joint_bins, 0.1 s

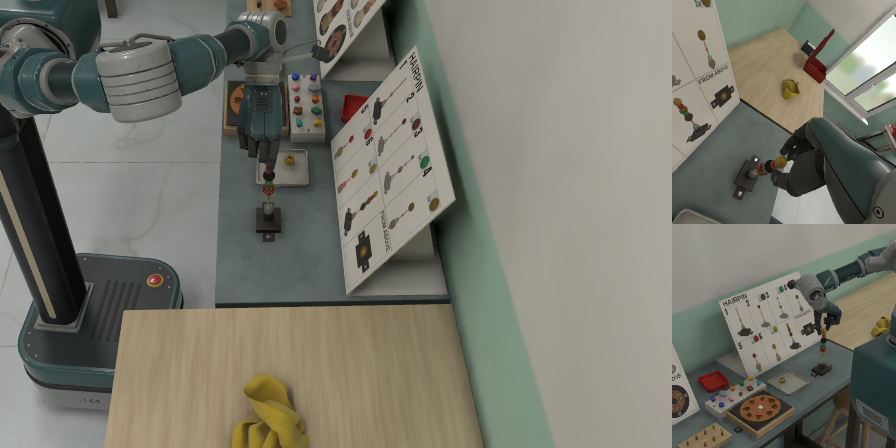R joints 123 33 -119 111 -84 104 -26, 477 -160 177, 2 1 -100, 8 -100 -1, 14, tips 15 27 125, 15 67 126, 7 44 73, -10 40 65, -22 40 57. Torso joints 660. Base. Camera 560 -1099 1069, 4 66 -75, 100 4 8

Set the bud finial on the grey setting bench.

127 123 122 112 150 131 156 36 128 128 128 128 128 128 128 128 128 128 128 128 128 128 128 128 128 128 128
